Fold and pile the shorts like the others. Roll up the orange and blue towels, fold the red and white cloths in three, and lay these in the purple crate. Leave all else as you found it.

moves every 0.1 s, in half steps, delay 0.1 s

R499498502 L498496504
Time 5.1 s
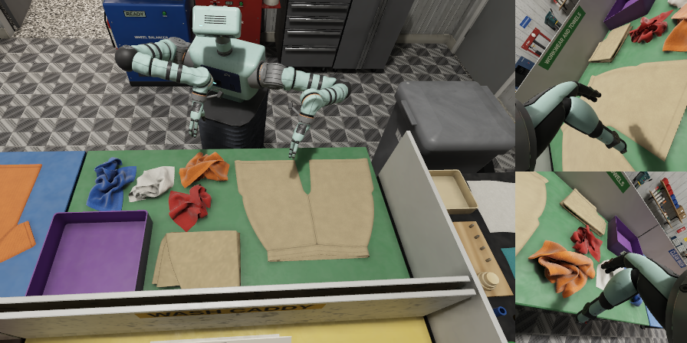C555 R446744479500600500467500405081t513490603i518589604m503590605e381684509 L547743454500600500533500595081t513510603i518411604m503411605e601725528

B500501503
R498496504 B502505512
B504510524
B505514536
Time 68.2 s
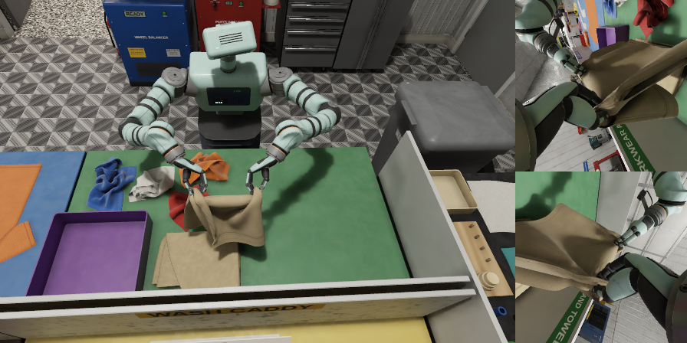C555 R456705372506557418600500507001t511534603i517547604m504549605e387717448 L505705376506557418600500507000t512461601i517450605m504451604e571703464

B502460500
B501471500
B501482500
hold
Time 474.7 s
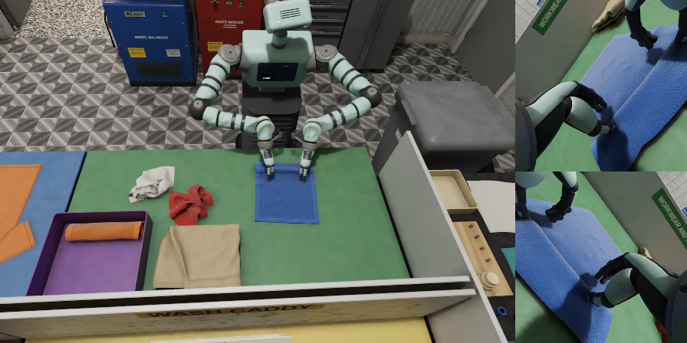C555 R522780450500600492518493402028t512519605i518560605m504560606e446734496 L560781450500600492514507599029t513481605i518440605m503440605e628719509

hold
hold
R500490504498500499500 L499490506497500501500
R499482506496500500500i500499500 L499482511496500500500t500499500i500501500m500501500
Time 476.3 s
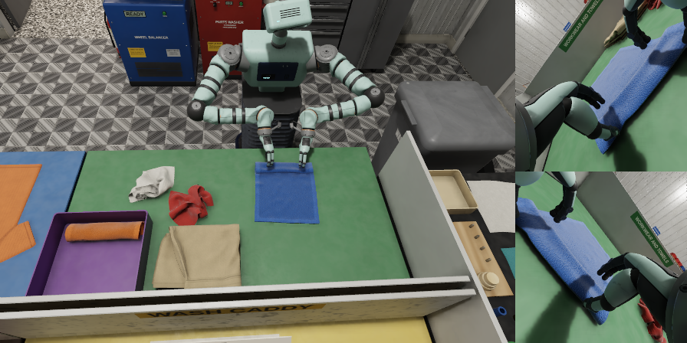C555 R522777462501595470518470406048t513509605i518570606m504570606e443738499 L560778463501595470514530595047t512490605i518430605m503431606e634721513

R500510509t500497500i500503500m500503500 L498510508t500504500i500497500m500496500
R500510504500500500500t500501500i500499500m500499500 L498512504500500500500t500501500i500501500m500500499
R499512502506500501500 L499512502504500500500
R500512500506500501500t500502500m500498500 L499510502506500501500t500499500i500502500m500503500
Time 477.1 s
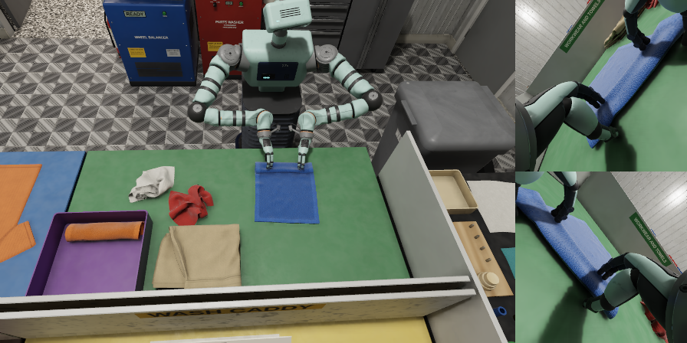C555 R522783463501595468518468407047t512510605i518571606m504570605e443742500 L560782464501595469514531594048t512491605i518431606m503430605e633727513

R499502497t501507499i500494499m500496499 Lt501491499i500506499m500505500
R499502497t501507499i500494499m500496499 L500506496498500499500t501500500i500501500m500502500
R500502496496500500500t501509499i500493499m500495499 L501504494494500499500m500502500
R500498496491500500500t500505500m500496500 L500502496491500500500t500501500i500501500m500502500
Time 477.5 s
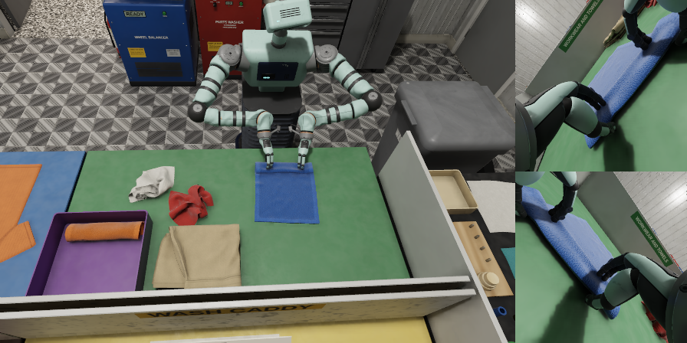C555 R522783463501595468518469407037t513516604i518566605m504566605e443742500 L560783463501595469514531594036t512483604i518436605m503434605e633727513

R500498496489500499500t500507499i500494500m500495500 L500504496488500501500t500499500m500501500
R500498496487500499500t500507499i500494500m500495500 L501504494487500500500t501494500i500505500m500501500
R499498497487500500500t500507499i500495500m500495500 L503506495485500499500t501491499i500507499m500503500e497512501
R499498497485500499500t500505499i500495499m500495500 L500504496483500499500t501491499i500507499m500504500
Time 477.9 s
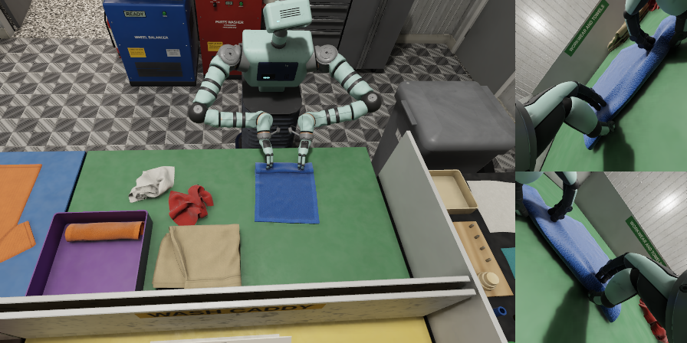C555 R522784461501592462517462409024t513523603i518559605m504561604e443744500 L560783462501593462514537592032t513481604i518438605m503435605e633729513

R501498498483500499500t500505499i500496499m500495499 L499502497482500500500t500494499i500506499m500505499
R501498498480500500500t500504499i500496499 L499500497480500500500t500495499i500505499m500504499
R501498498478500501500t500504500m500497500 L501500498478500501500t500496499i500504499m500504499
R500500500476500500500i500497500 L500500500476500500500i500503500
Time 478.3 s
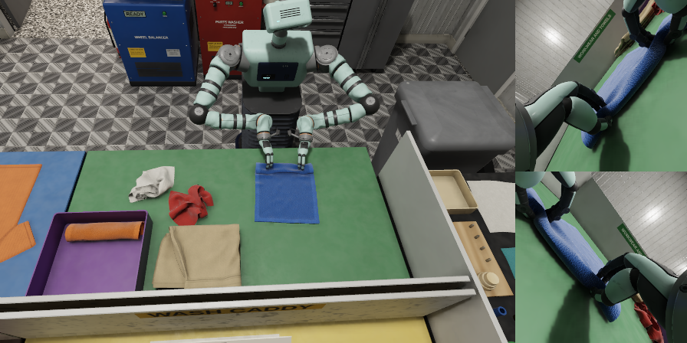C555 R522784460501586449517449416012t513529602i518554604m504555604e443747501 L560784460501586449514551585015t513471602i518446604m503441604e633733514

R498498499482500500500t500502500m500498500e504506500 L498498499480500500500t500497500i500503500m500502500
R499496497489500499500t500503499i499497500m500497500 L499496497489500499500m500502500
R500496496491500500500t500503499i499497500m500497500 L502496496491500500500t500497499i500503499m500502500
R499496497491500500500m500497500 L501496498491500500500t500497499i500503499m500503500
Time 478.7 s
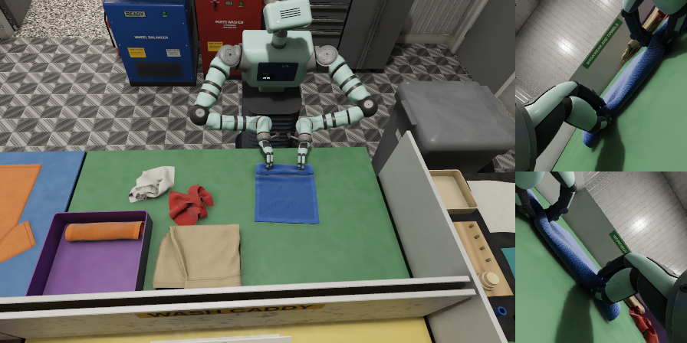C555 R523783459502579439517439422007t513532602i517551604m504552604e444749502 L560784459501579439514560578010t514469602i518448604m503443604e633738515

Rt500503500i500497500 L500496500494500499500t500497499i500503499
Ri500497499m500498499
Rt500504499i500497499m500497499 Li500503500
Rt500504499i500496499 Lt500497500m500501500
Li500504499
Rt500504499 Lt500496499m500501500
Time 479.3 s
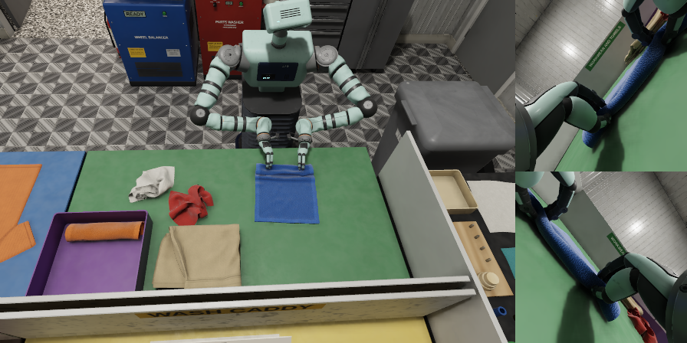C555 R522783458501577436517437424004t513533603i517549604m504550604e444749502 L560783459501577436514563576007t514467602i518449604m503446604e633739515

Rt501505499m500497500 Li499505499m500502500
Lt500496499
hold
Rt500506498i500495499m500496499 Lt500495499m500501500
Rt500505499i500496499m500497499 Li500505499m500502500
R500496504504500500500t500504499 L500496504504500500500
R498492508511500501500t500503499i500497499 L498492508511500501500t500494498i500506498e500482496
R499490511513500500500t500501500i500498500 L500490509513500500500i500506498m500502499e501478494
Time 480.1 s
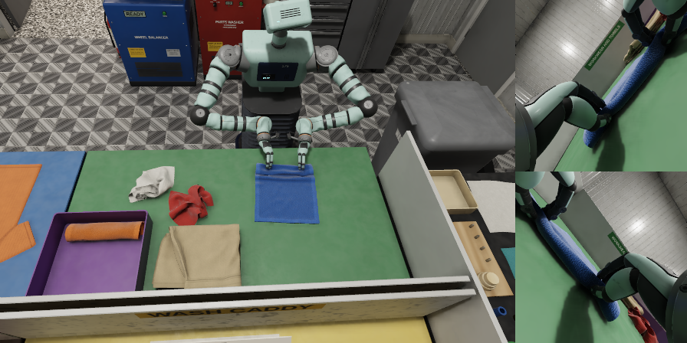C555 R522783459501579438517439423004t513532603i517549605m503549605e444749502 L560783459501578438514561578005t513467603i517450605m503449604e633739515

R499490511513500500500t499500500i500499500m500498500 L499490511515500501500i500506498e503480495
R499490506520500500500m500499500 L499488506520500500500e501474494
R500486500526500501500t499500500m500499500 L500486500527500499500e501462494
R500482500530500501500 L500484500531500499500e500456491
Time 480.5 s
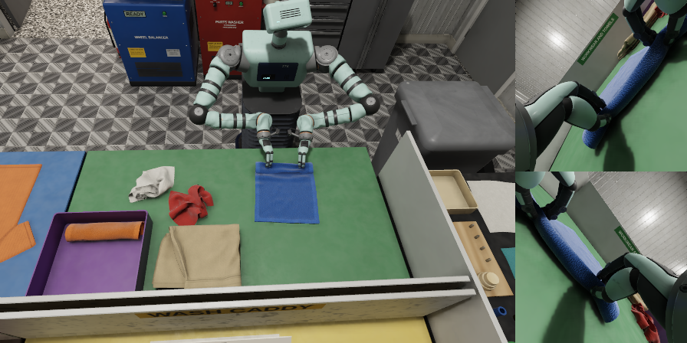C555 R522781460501586450518450415005t513531604i518549605m503548605e443747501 L560782461501586449514550585005t513467603i518451605m503450604e633733514

R500482500533500500500i501500500 L499482502533500500500e498456490
R500484496533500500500 L500482496535500501500t501493498e495454491
R499484488535500501500t500501500 L499482488535500501500e491454491
R501484489530500501500t500500501i499500500 L499484488529500500500e489464490
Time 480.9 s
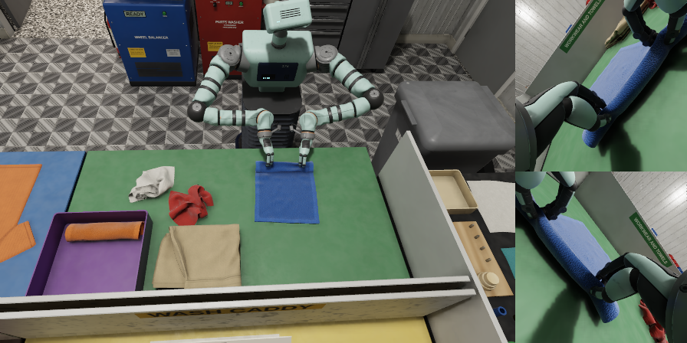C555 R522779460501596473518473405006t513530604i518549605m503548605e443740499 L560779460501596473514527595005t513468603i518451605m503450604e633724512

R502486492522500499500t500501500 L499488493522500499500
R499490493518500500500 L499490493520500500500t501494498m500501500
R499490493518500500500i500499500m500499500 L499490493520500500500
R499492488524500500500 L501492489524500500500t500495499i500504499
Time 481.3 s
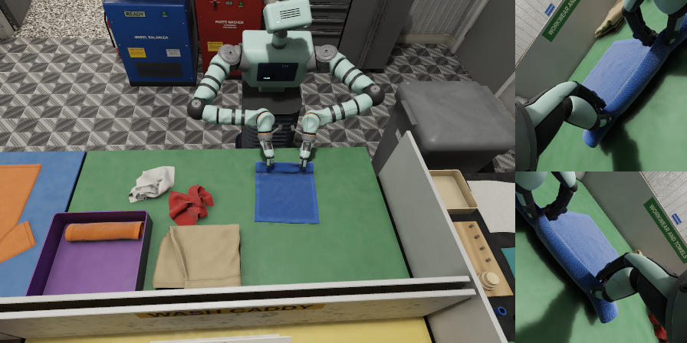C555 R522777458500599490518490402006t513530605i517550605m503548605e444734497 L560777459500600490514509599004t513468603i518451605m503450604e632717511

R500492482530500501500 L501492483530500501500
R501492485529500500500 L500492482529500500500t500496499
R500494487522500499500 L500492487522500499500t500497499i500503499m500500501
R501494489520500500500 L500494491518500500500t500498500
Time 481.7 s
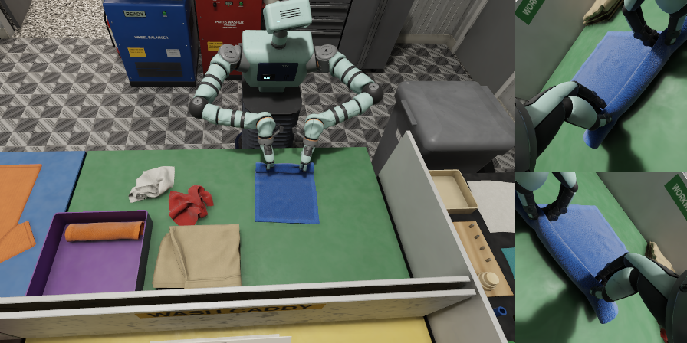C555 R522776455500599511518511402006t513530605i518549605m503547605e446731495 L560777456500599511514489598005t513468604i518451605m503450604e628713509

R500494491518500500500 L500494491517500501500t500499500i500502500m500499501
R500496491518500500500 L501496489520498500500
R500500487520500500500 L500500487521500499500
R500500487522500501500 L501502485522500499500m500501500
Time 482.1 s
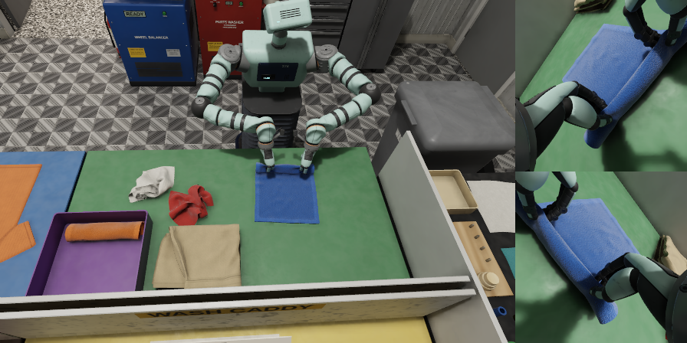C555 R523776453500597525518525405006t513530605i518549605m503547605e449729494 L560776453500597526514474596006t513469605i518451605m503449605e625712507

R500500487522500499500 L501500485522500501500
R500500487522500499500 L500500487522500501500t500499500
R500500487522500501500 L500500487521500499500
R500500487520500500500 L499500488519500498500
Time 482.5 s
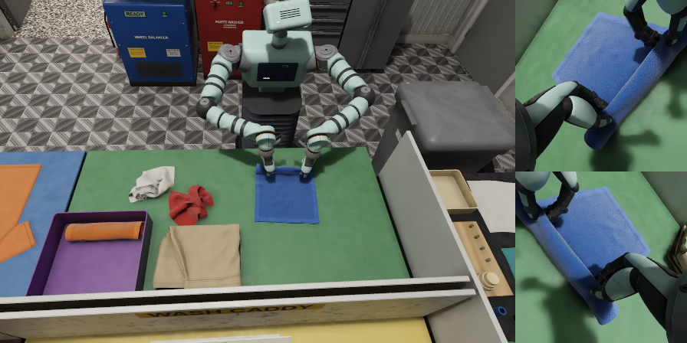C555 R523777450499591542518542411006t513530605i518549605m503547605e454728493 L560777450499591542514458590006t513470605i518451605m503450605e619714504

R499502488518500500500 L500502491518500500500
R498504490515500501500 L500504491515500501500
R500504491515502501500 L501504489515500501500
R500504491515500501500 L501502489515498501500
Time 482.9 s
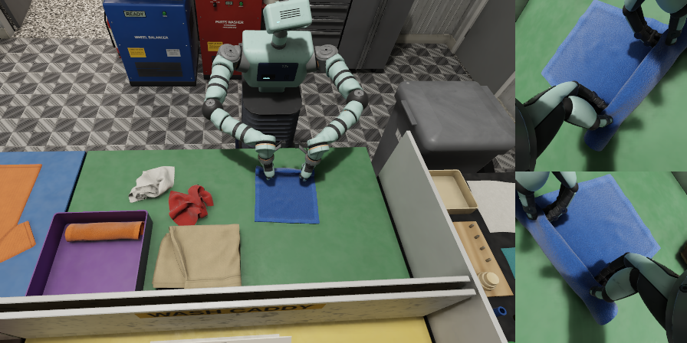C555 R523778447499584554518554417006t513530605i518549605m503547605e460728491 L560778448499584554514447583007t512470605i518451605m503450605e612716501

R500504491515500501500 L500504491515500501500
R500500496511500501500 L500502496510500498500
L499498502503500499500
L500496504
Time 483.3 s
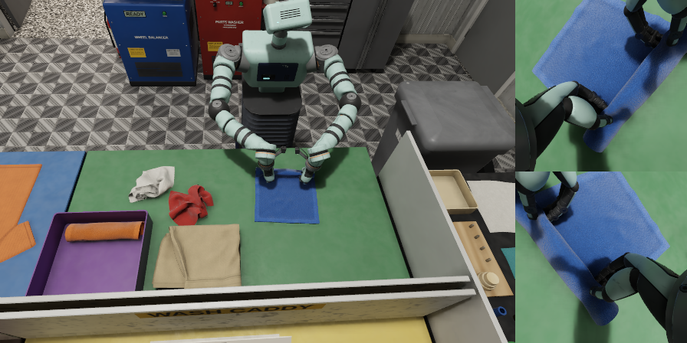C555 R523778445499578563517562423006t513530605i518549605m503547605e467728491 L560779446499578562514439578007t512470605i518451605m503450605e605719499

L500496504500500500500
hold
hold
hold
hold
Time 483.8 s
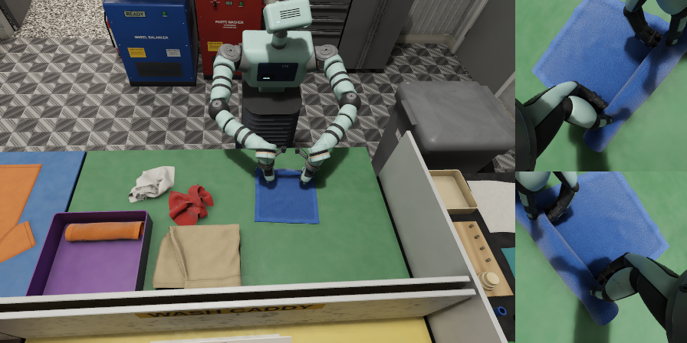C555 R523778446499578562517561423006t513530605i518549605m503547605e467728491 L560779446499578562514439578007t512470605i518451605m503450605e604719499

L502496505
R499496506 L501496507 B502500500
R499498511 L499498511 B503500500
R499498513 L501498512 B505500499
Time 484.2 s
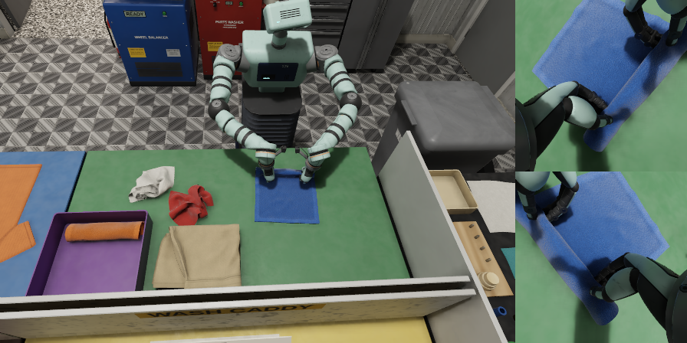C555 R523778446499578562517561423006t513530605i518549605m503547605e467728490 L560779446499579562514439578007t512470605i518451605m503450605e605719499

R499498515 L501498516 B507501499
R500496518 L500496520 B508501499
R501496521 L501498521 B509501498
R500496524 L501496525 B511501498
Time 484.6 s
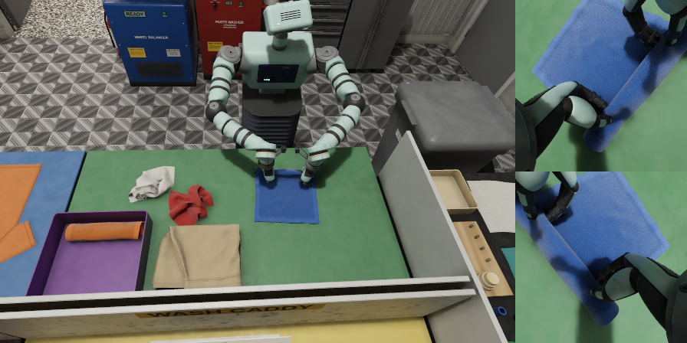C555 R523779446499578562517561423006t513530605i518549605m503547605e464729488 L560779446499579562514439578007t512470605i518451605m503450605e608718497

R499496526500498500500 L500496529 B512501498
R501498527 L502498529502498501500 B513500498
R502498529 L501498531e515490505 B514500498
R499496530 L501496531e515490505 B515501498
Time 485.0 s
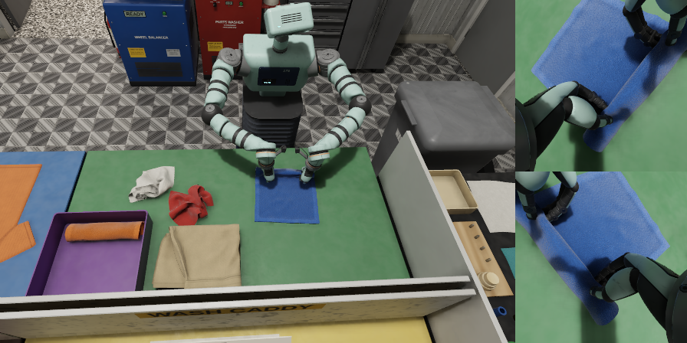C555 R523779446499579562517561423006t513530605i518549605m503547605e460729484 L560779447499578562514439578007t512470605i518451605m503450605e613717493

R500496533 L501496531 B515501498
R502496534 L502496534500498500500 B516501498
R500496533500498500500 L501496536 B516501498
R500496533 L499496535 B516501497
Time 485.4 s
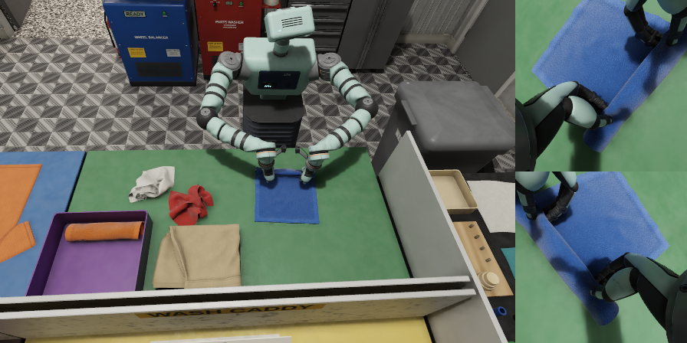C555 R523778446499579562517561423006t513530605i518549605m503547605e456729478 L560779446499579562514439578007t512470605i518451605m503450605e618714487

R500498533 L501496536 B516501497
R500498533 L501496536 B516501498
R500496533502498501500 L500498533500498500500 B516501498
R501496531 L501498531 B515501498
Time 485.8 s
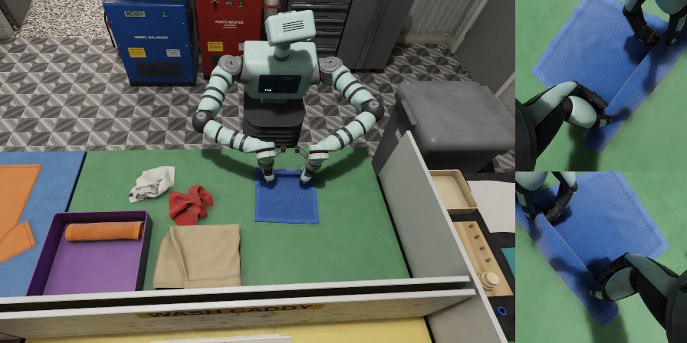C555 R523779446499579562517561423006t513530605i518549605m503547605e453729473 L560779446499579562514439578007t512470605i518451605m503450605e623713481

R502496529 L501496531 B514501498
R500498529 L501496531 B513501498
R498496528 L500496529 B513501498
R500496524 L500496524 B512501498
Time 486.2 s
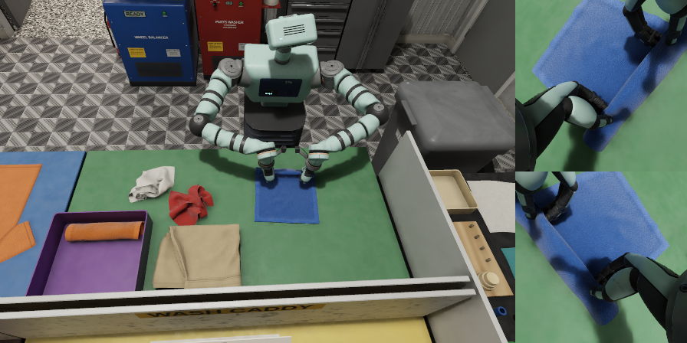C555 R522779446499578562517561423006t513530605i518549605m503547605e450728468 L560779447499579562514439578007t512470605i518451605m503450605e626712476

R501498521501498498500 L501496521 B510501498
R500498520 L501498521502498501500 B508501499
R500496518500500500500 L500496518 B507500499
R500496513 L499496515 B506500499
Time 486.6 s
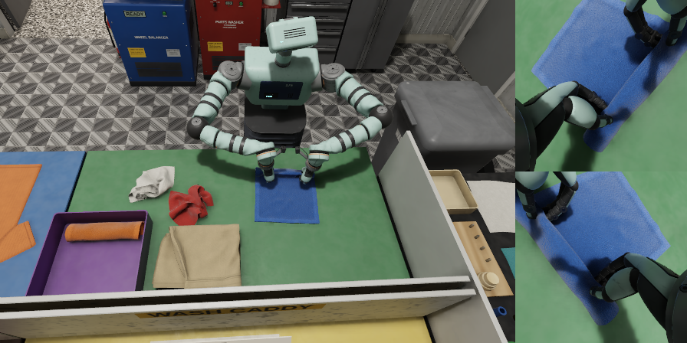C555 R523779446499578562517561423006t513530605i518549605m503547605e449728464 L560779446499578562514439578007t512470605i518451605m503450605e628711472

R500496509 L499498511 B505500499
R499498506 L499498506
hold
R500496504
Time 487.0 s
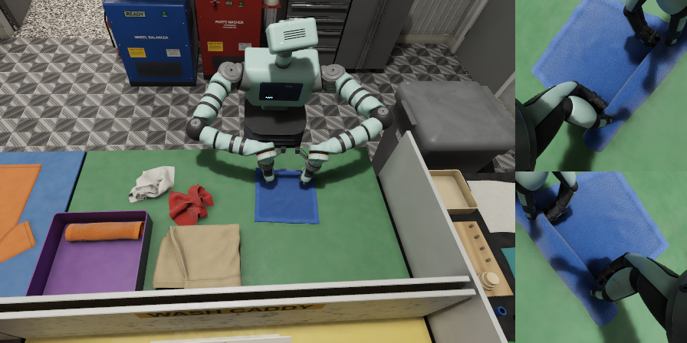C555 R522779445499578562517562423006t513530605i518549605m503547605e448728462 L560779446499578562514438577007t512470605i518451605m503450605e629711470

hold
hold
hold
R500498496502500501500 L500498496503500499500
